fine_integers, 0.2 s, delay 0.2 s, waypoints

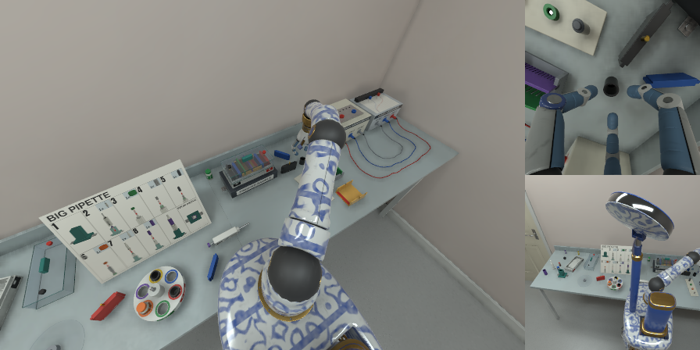R 510 -436 876, 0 -1 -100, 100 0 0, 50, tips 0 -33 147, 28 16 146, -28 17 146. Base. Camera 5 112 1597, 53 -32 -78, -52 -86 0
51004,-43576,87572,22181,22207,-147,4966,0,-3308,14657,2824,1645,14638,-2817,1664,14647,0,0,0

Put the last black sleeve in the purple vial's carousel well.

51004,-43576,87172,22097,22240,-133,4719,0,-3063,14656,2628,1541,14636,-2621,1515,14645,-4,-9,1
